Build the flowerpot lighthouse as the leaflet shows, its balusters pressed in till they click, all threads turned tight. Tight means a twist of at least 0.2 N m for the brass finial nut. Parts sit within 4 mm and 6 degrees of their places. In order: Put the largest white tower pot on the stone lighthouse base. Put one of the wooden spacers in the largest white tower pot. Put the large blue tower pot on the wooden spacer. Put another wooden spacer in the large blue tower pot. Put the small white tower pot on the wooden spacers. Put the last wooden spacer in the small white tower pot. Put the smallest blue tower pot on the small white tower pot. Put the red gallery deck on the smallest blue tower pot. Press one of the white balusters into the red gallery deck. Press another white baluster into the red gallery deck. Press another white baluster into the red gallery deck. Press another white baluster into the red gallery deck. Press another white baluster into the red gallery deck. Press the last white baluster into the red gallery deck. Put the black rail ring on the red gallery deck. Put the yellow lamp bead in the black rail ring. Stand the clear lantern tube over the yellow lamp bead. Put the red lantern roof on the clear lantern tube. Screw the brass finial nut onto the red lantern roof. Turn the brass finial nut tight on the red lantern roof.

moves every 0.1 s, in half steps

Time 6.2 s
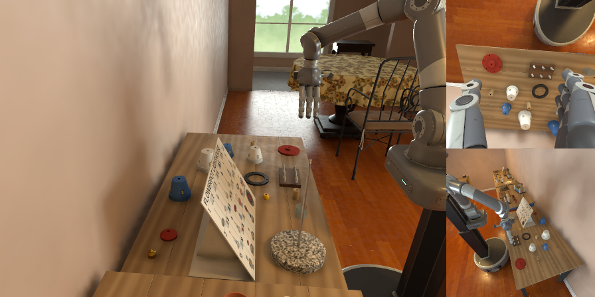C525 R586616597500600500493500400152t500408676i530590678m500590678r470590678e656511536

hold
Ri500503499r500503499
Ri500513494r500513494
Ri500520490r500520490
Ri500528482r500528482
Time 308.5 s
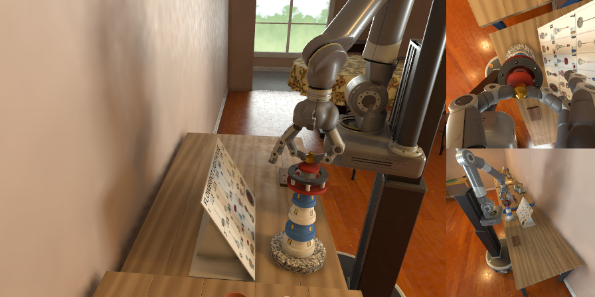C525 R556606451500600500414500550021t500475657i530594676m500520660r470595677e619482504

R502500499500602500500m500491496
R502500499500604500500e518504483
R502500499500606500500
R502500499500606500500
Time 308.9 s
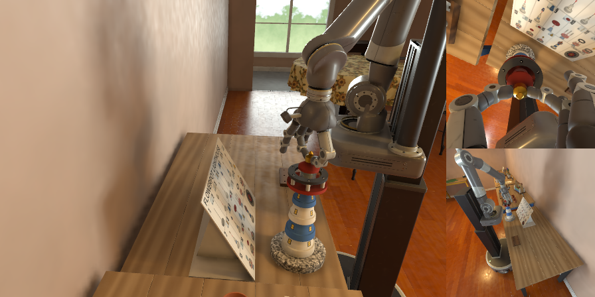C525 R556606451500600500477500597021t500475657i530594676m500520660r470595677e623483501

R502500499500600500500
R502500499501592502500
R502500499501586502500e527508470
R502500499500584500500e509502488
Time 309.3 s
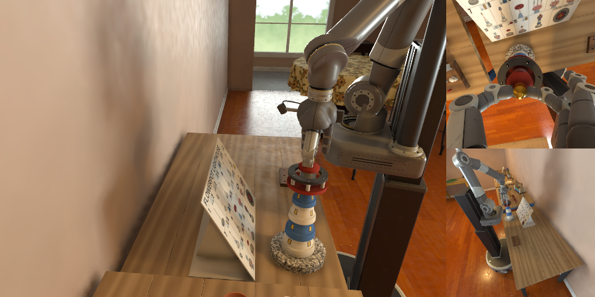C525 R556606451500600501545500589021t500475657i530594676m500520660r470595677e629485494

R500502500500584500500e500500500
R500500500500574500500e495498508
R502500499500560500500e493496511
R500500500500538500500e492496510
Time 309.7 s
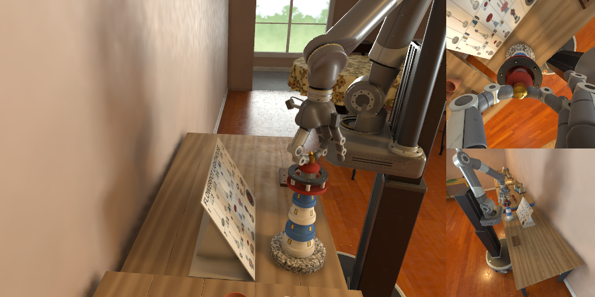C525 R557606451500600500583499555021t500475657i530594676m500520660r470595677e628484495

R500500500
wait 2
Rt500503499m500494497
Rt500501500m500498500
Rt500499500m500501500
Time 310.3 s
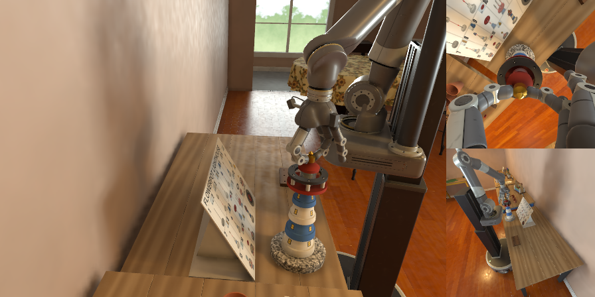C525 R557606451500600500585500553022t500475657i530594676m500520660r470595677e627484495

R500500500500496500500t500497500m500502500
R500502500500484500500t500496500m500503500
R500500500500468500500t500495500i500504498m500506499r500504498
R500500500500448500500t500497500i500516492m500506500r500516491
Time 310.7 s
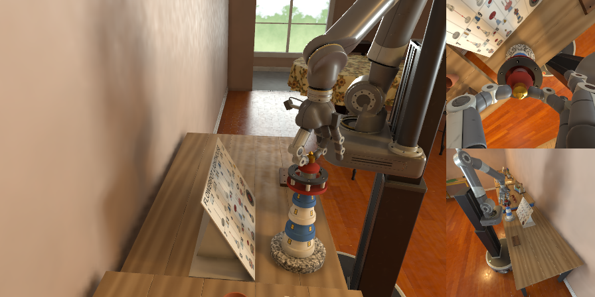C525 R556606451500600501574500568030t500471657i530596676m500524660r470597676e626484497

R501500502500428500500t500499500i500520489m500504500r500522486
R501500502500412500500i500519488r500522486
R498500501500402500500i500514490r500514490
R497500499500398500500i500511491r500509493
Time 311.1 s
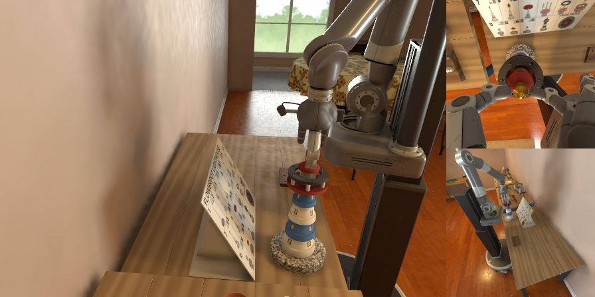C525 R556606451500600501514499599033t500470657i530618662m500527660r470618663e621482502

R499500503500398500500i500508494r500509492
R501498502500400500500r500505495
R500500500500400500500r500505496
R497500499500400500500i500501499r500503497
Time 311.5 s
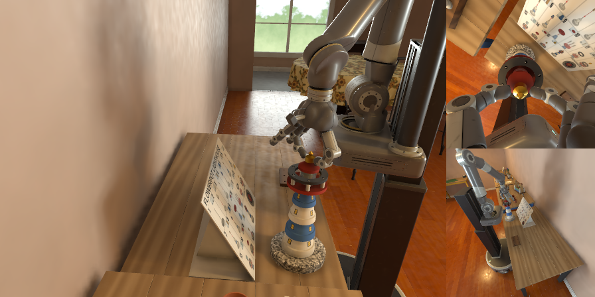C525 R556606451499600500441500580033t500470657i530624657m500527660r470620662e619482505

R497500499500400500500
R502498499500400500500r500505496
R502498499500400500500r500508493
R500500500500402500500
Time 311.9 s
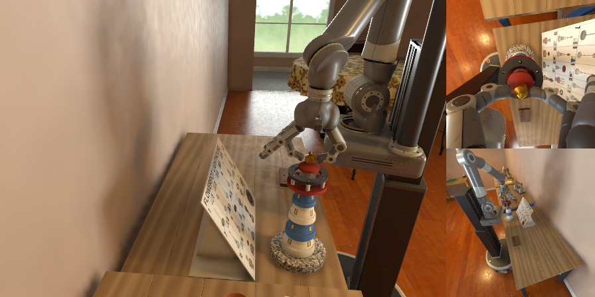C525 R556606451499600500401499517033t500470657i530625657m500527660r470623659e618482506

R500500500500404500500r500504496
R500500500500404500500
R500500500500404500500
R499500498502404499500
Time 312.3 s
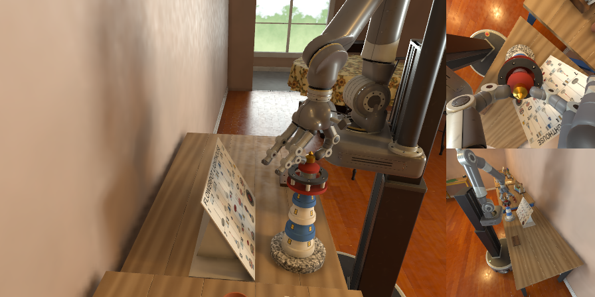C525 R556606451500600500416500445033t500470657i530625657m500527660r470625657e617482507

R500498500500404500500
R502498499500406500500
R503500501500406500500
R502500499500406500500
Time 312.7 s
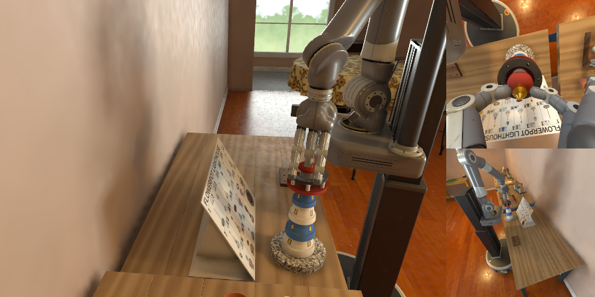C525 R556606451500600500474500403033t500470657i530625657m500527660r470625657e616481508

R500500500500406500500
R501500502500404500500
R503500501500404500500
R500500500500406500500
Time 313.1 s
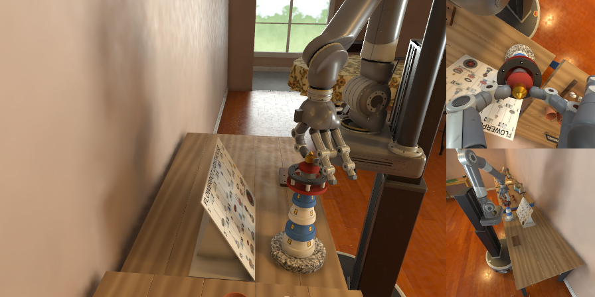C525 R557606451500600499546499411033t500470657i530625657m500527660r470625657e615481508

R500498500500406500500
R501498502500404500500
R501500502501404502500
R501500502501404502500
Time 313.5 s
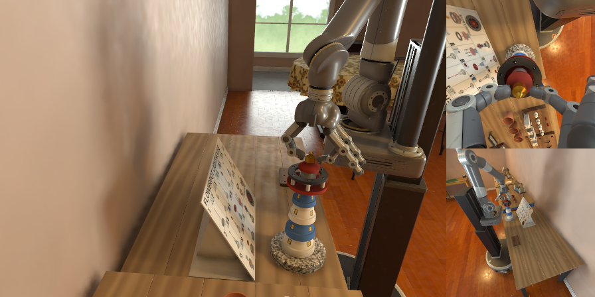C525 R557605451500600500594500465033t500470657i530625657m500527660r470625657e615481509

R501500502500408500500
R501500502500426500500
R500500500500446500500
R500500500500472500500
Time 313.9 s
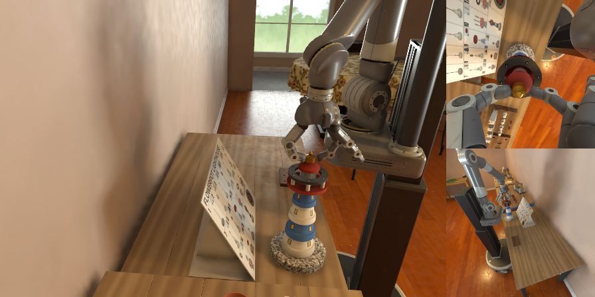C525 R557605451500600500599500516033t500470657i530625657m500527660r470625657e615481509

hold
hold
Rt500501501m500499500
Rt500505501m500495500
R501500497
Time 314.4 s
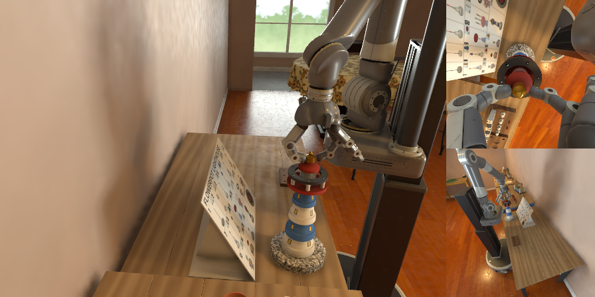C525 R557605451500600500599500516029t500472658i530625657m500525660r470625657e615481509

Rt500505500m500495500
Rt500499500m500495500
R502500499500502500500m500495500
R502500499500504500500m500495500
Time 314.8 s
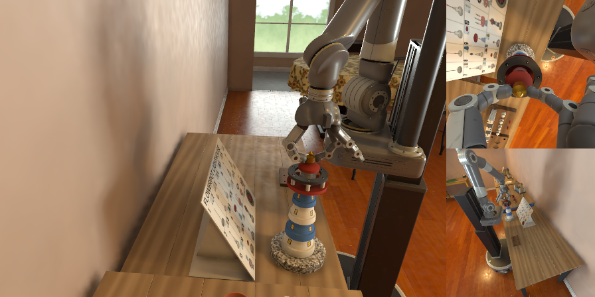C525 R557605451500600500599500515024t500472659i530625657m500520660r470625657e615481509

R500500500500516500500t500502499i500499501m500498499r500499501
R500500500500532500500t500505497i500494505m500496497r500494505
R500500500500552500500t500507497i500493506m500493496r500493506
R500500500500570500500i500493506r500492506
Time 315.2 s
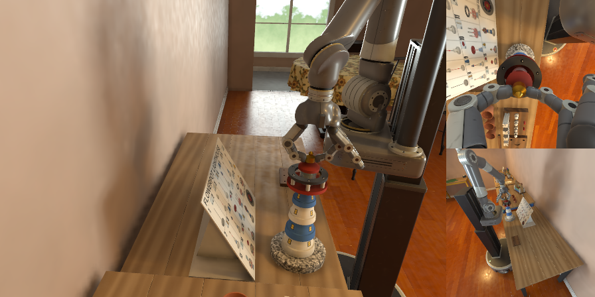C525 R557606451500600500599500484022t500474658i530619661m500519659r470620661e615481509

R499498498500584500500t500507498i500492506m500492497r500492506
R500498500500592500500i500492506r500492506
R500500500500594500500i500492506r500492505
R502500499500594500500i500492505r500492505
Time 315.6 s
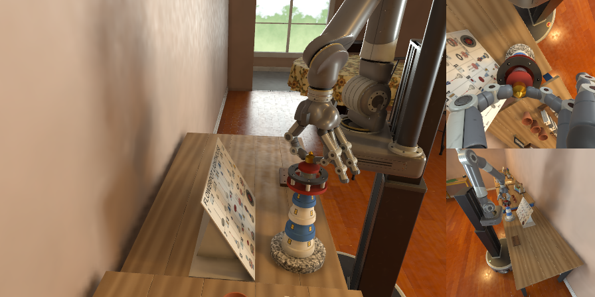C525 R556606450500600500565500424021t500474658i530611668m500519660r470610668e615481509

R502498499500596500500i500492505m500492496r500492505
R502498499500596500500i500493504r500492505
R502500499500596500500i500493504r500492505
R502500499500596500500i500494503r500491504
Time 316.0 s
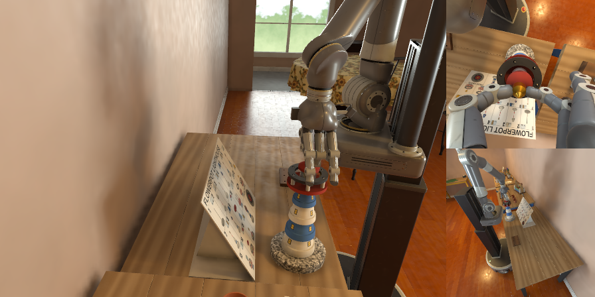C525 R556606450500600500497500400021t500474658i530602673m500519660r470601674e614481508

R502500499500594500500
R503500498500594500500i500496502r500495502
R503500498500596500500
R502500499500596500500i500496501
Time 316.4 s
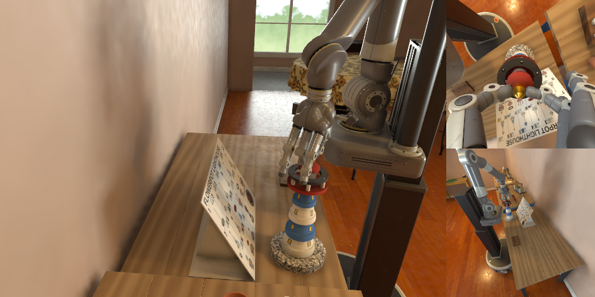C525 R556606451500600500431500428021t500474658i530597675m500519660r470595676e615481508

R502500499500596500500
R502500499500596500500e512500493
R503498498501594502500
R503498498501596502500
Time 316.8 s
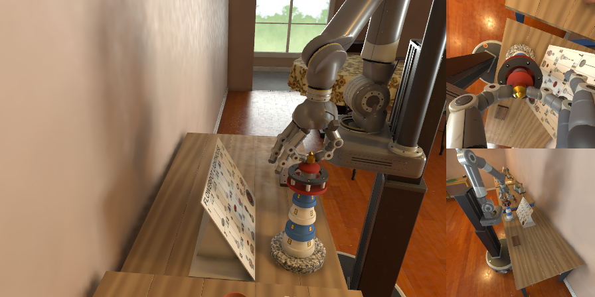C525 R556606451500600500401500484021t500475658i530595676m500519660r470594676e616482507

R503500498500598500500
R502500499500600500500
R502500499500600500500
R501498497500600500500
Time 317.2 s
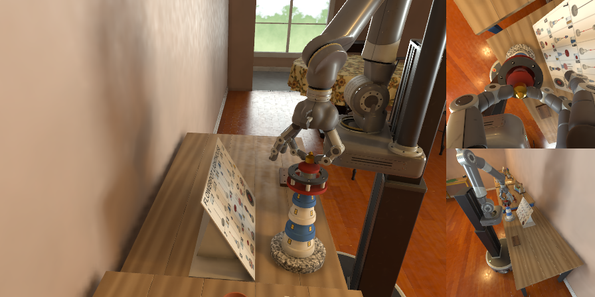C525 R556606451500600500423500564021t500476658i530595676m500520660r470594676e617482506

R501498497500600500500
R501500497500600500500
R502500496501600502500
R501498497501600502500
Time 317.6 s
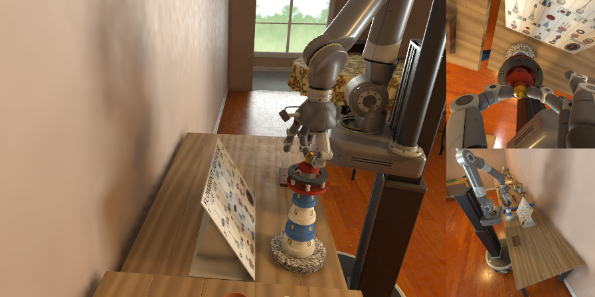C525 R556606451500600500489500599021t500476658i530595676m500520660r470594676e619482505

R501498497500586500500
R501500497500548500500
hold
R499498498500502500500
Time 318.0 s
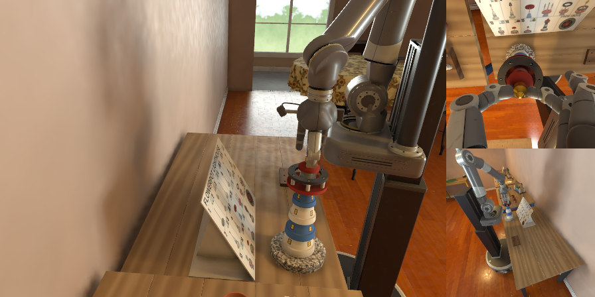C525 R557606451500600500521499598021t500476658i530595676m500520660r470594676e620482503

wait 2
Rt500503499m500493497
Rt500501499m500498499
Rt500499500m500501500
R499500498500494500500t500498500m500502500
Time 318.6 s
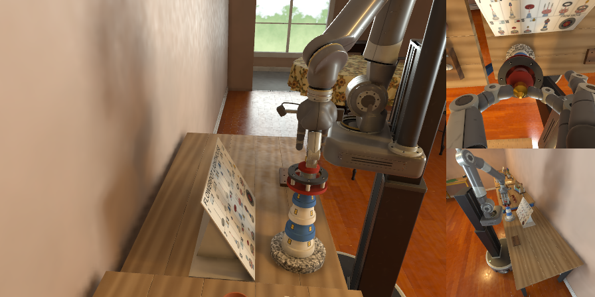C525 R557606451500600500521499598024t500475658i530595676m500522660r470594676e620482503

R500500500500482500500t500496500m500503500
R500500500500468500500t500495500i500502499m500504500r500502499
R500500500500450500500t500497500i500514493m500505500r500515492
R500500500498432501500t500498500i500517491m500503500r500520489
